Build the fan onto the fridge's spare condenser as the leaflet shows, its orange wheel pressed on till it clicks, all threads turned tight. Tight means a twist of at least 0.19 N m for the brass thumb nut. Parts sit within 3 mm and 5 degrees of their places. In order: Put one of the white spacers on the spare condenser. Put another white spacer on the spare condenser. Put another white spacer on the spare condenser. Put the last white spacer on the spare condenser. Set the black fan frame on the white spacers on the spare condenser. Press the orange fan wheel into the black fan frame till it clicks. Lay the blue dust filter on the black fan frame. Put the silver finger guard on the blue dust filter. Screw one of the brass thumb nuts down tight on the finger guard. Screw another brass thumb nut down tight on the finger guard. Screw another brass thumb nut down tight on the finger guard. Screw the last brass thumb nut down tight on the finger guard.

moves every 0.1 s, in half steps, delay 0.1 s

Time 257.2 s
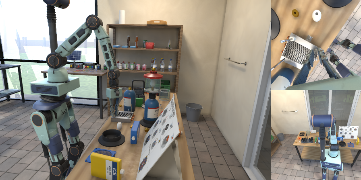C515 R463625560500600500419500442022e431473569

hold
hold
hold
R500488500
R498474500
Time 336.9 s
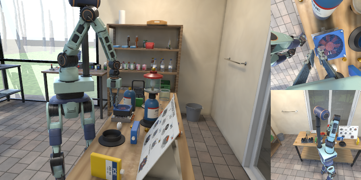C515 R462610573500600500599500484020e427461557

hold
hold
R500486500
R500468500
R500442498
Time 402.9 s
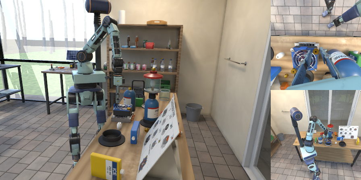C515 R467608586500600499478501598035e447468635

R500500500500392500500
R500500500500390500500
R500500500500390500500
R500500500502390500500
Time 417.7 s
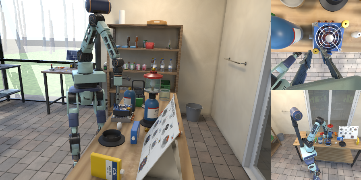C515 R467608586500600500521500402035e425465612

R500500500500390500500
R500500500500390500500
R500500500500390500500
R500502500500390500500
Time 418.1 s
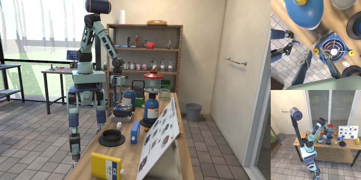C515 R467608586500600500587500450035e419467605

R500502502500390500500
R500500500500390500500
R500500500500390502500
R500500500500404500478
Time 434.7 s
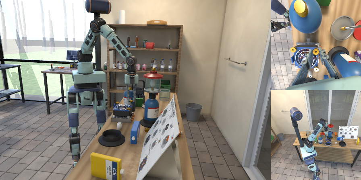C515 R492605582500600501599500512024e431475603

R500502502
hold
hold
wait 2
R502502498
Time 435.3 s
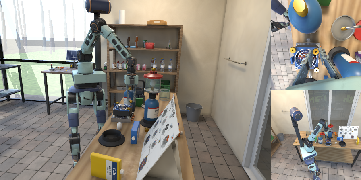C515 R492605582500600500599500511024e431475603

R502504498
R504504498
R504504498
R504506500
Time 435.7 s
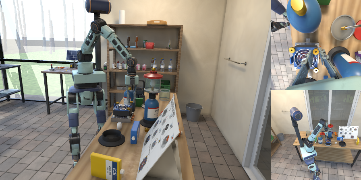C515 R493606582500600500599500511024e432476602

R502508500
R500510500
R500510500
R500510500
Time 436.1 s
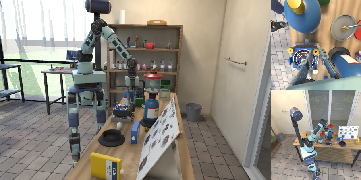C515 R493608582500600500599500511024e433477602

R500510500
R500512500
R500500500
hold
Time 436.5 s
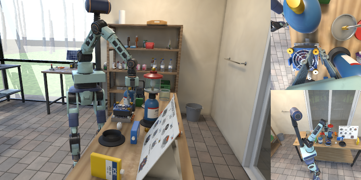C515 R493608582500600500599500511024e433478602

hold
hold
hold
hold
R500500500500540500490
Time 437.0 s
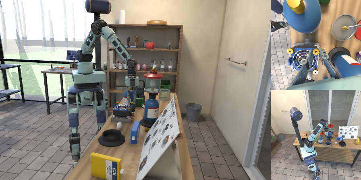C515 R493608582500600500599500511024e433478602

R500500500498582500500
R500500500498598500500
R500500500498598500500
R500500500500596500500
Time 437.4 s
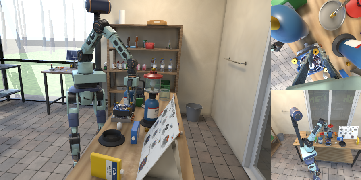C515 R493608582500600500590500456024e436476606

R500500500500598500500
R500500500498598500500
R500500500498596500500
R500500500498598500500
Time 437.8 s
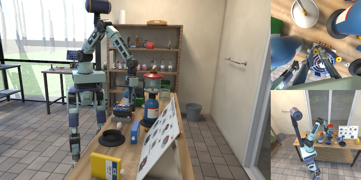C515 R493608582500600500537500407024e440475612

R500500500498598500500
R500500500498596500500
R500500500498596500500
R500500500498596500500e524502534
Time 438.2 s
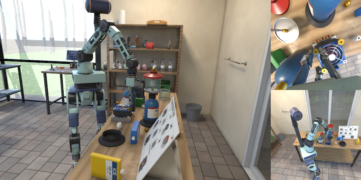C515 R493608582500600500464500407024e445475617

R500500500498598500500
R500500500496602500500
R500498498496608500500
R500498498498608500500
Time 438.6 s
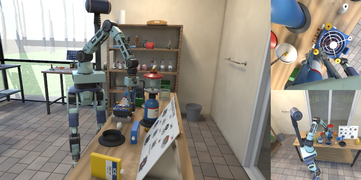C515 R493608582500600500409500458024e449475624

R500498498498608500500
R500496498498610500500
R500496498498612500500
R500496500498608500500
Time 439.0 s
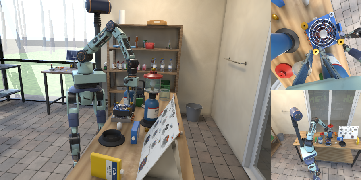C515 R493609582500600500407500538024e454477631

R500496500498602500500e524512534
R500496500498562500500
R500494500498522500500
hold
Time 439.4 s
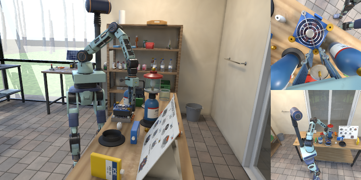C515 R493609582500600500444500583024e459479636

hold
R500498500
hold
hold
hold
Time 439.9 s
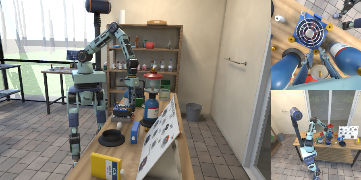C515 R494609582500600500445500583024e459479636

R500500500
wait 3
R500500500498492500511
R500498500500458500500
R498496500502420500500
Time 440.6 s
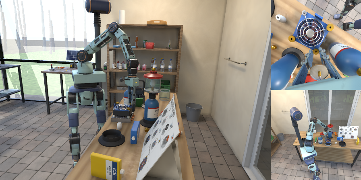C515 R494608582500600500439500579029e459479636

R498496498502402500500
R500498498500398500500
R500500500500396500500
R500500502500396500500
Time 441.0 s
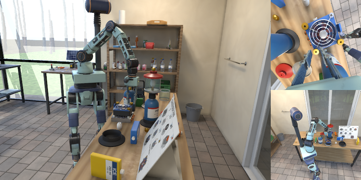C515 R493608582500600500402500518035e454477630

R500500500500396500500
R500500500502398500500
R500500500502398500500
R500500500500398500500
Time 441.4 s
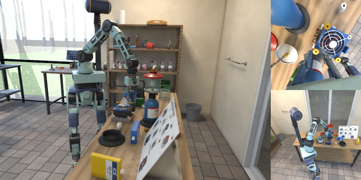C515 R493608582500600500418500443035e449475624

R500500500500398500500
R500500500500400500500
R500500498500398500500e482500476
R500500500500396502500
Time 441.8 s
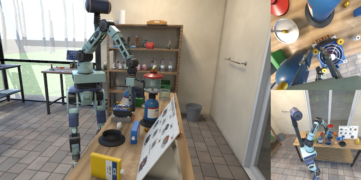C515 R493608582500600500481500402035e444474617

R500500500500398502500
R500500500502398500500
R498500500502398500500
R500500500500400500500
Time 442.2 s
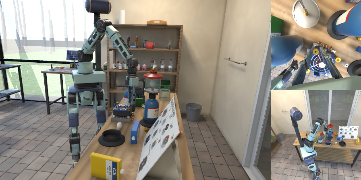C515 R493608582500600500555500417035e440475611

R500502500500396500500
R500502500500396500500
R498500500500396500500
R500500500500400500500
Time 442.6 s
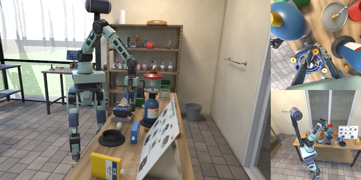C515 R493608582500600500598500480035e435476605

R500500500500398502500
R500500500500398502500
R500500500500398500500
R500502500502414500478
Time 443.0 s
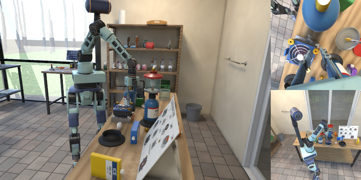C515 R493608582500600499584501555035e430479598

R500500500502486500500e500500500
R500500500500560500500
R500500500498596500500
R500500500500606500500
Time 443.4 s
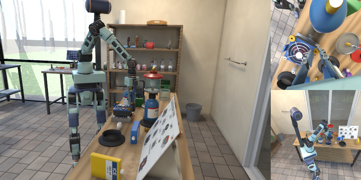C515 R493608582500600500586500550025e430479598

R500498500500604500500
R500498500498604500500
R500498500498604500500
R500498500498604500500
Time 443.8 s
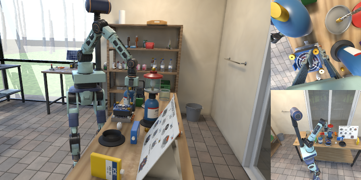C515 R493608582500600500597500474025e434477604

R500498500500602500500
R500498500500602500500
R500498500498602500500
R500498500498600500500
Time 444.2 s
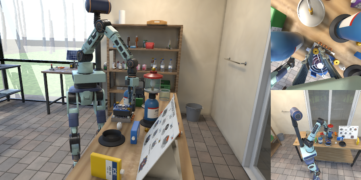C515 R493608582500600500551501414025e439475610

R500498500498602500500
R500498500498602500500
R500498500498604500500
R500498500498602500500
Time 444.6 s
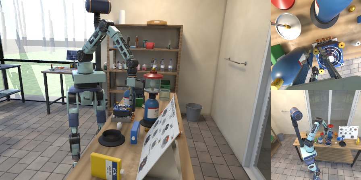C515 R493608582500600501475501403025e443474616

R500498500498602500500e526500536
R500498500498602500500
R500498500498602500500
R500498500498602500500
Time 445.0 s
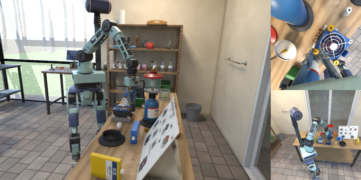C515 R493608582500600501415501448025e448475622

R500498500498602500500
R500498498498602500500
R500498498500604500500
R500498500500602500500
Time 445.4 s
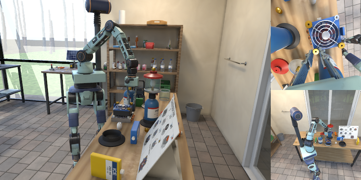C515 R493608582501600501403500523025e453476629

R500498500498602502500
R500498500498596502500
R500498500500560500500
R500498500500520500500
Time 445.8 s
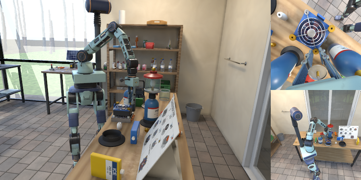C515 R493608582500600500442500581025e458478635

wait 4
R500496500
hold
hold
R500496500500456500510e494496494
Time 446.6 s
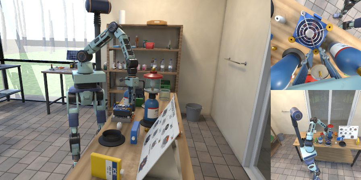C515 R493608582500600500445500583025e458478636

R500496500500414500500
R498498500500398502500
R498500500502396502500
R500500500502398502500
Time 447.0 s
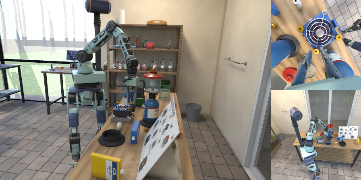C515 R493608582500600500407500537035e455477632

R500500500500396500500
R500500500500398500500
R498500500500398500500
R500500500502398500500
